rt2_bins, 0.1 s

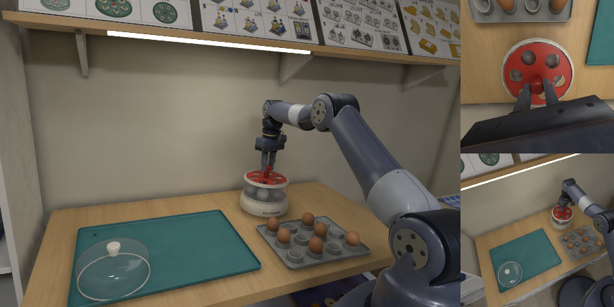R 681 -218 168, 0 0 -100, 1 100 0, 26. Base. Camera -58 563 540, 75 -60 -29, -61 -79 7

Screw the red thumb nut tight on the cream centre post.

0 128 128 128 128 128 126 169 128 128 128
